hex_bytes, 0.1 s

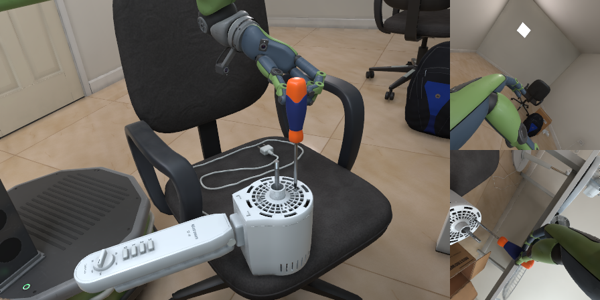R 66 219 531, -3 15 -99, 97 25 1, 21, tips 27 49 145, 24 87 145, 6 82 147. L -294 -27 1282, 96 27 -11, -15 12 -98, 118, tips 15 27 141, 23 -110 144, 6 -110 144. Camera 987, -5 52 86, 100 10 0

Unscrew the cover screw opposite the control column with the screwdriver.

80F8037F879E7E17F5F3D800800800800800800800800800800800800800800800000800800800800800800800800800
